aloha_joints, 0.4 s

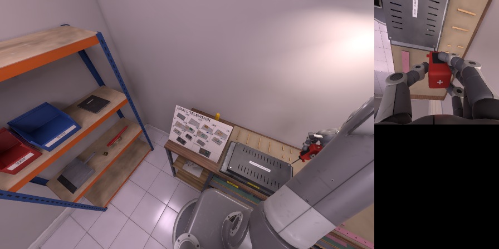R joints 10 28 -21 98 -4 59 -59, 583 -262 1130, 8 -6 -99, 99 14 7, 35, tips 0 -28 174, 30 12 177, 0 30 178, -30 4 177. Torso joints 880. Base. Head 28 52. Camera 7 192 1743, 54 29 -79, 47 -88 0
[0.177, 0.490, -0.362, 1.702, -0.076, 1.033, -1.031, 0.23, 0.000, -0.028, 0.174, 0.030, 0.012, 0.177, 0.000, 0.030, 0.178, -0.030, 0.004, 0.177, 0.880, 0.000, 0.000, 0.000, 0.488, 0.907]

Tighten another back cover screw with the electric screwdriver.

[0.205, 0.502, -0.346, 1.712, -0.040, 1.014, -1.058, 0.13, 0.000, -0.002, 0.164, 0.030, 0.007, 0.176, 0.000, 0.001, 0.166, -0.030, 0.003, 0.177, 0.880, 0.000, 0.000, 0.000, 0.485, 0.907]
